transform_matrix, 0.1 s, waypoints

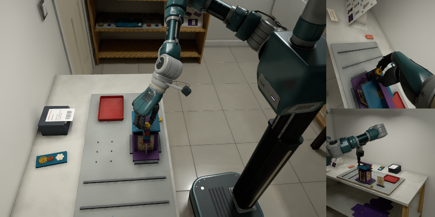R 509 -25 236, 0 0 -100, 84 54 0, 17, tips 15 31 124, 24 63 125, 7 64 125, -10 42 56, -22 42 51. Base. Camera 609 552 916, -18 -68 -71, -98 20 6
matrix: -0.542 0.841 -0.002 0.509 0.841 0.542 0.003 -0.025 0.003 0.000 -1.000 0.236; gripper: 0.017; thumb: 0.015 0.031 0.124; index: 0.024 0.063 0.125; middle: 0.007 0.064 0.125; ring: -0.010 0.042 0.056; little: -0.022 0.042 0.051
base: 0.000 0.000 0.000

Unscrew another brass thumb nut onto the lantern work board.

matrix: -0.690 0.723 -0.009 0.509 0.723 0.690 0.005 -0.025 0.009 -0.003 -1.000 0.236; gripper: 0.003; thumb: 0.015 0.047 0.119; index: 0.023 0.055 0.122; middle: 0.006 0.055 0.121; ring: -0.010 0.043 0.056; little: -0.021 0.042 0.051
